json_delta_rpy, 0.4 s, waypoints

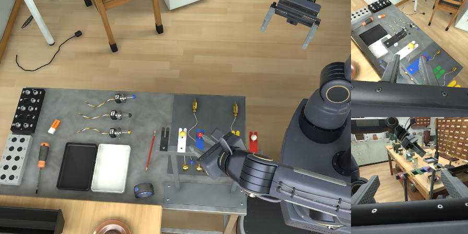R 277 -159 549, 25 97 -7, 97 -25 5, 110. L 439 178 477, 63 -44 -64, -57 -82 0, 34. Camera 370 551 1370, 15 -43 -89, -97 -24 -5

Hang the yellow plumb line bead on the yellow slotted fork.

{"right": {"rotation": {"roll": 0.0, "pitch": -0.1, "yaw": 0.1}}, "left": {"position": {"x": 39.7, "y": -27.2, "z": -30.0}, "rotation": {"roll": 3.9, "pitch": 5.2, "yaw": -3.2}}}
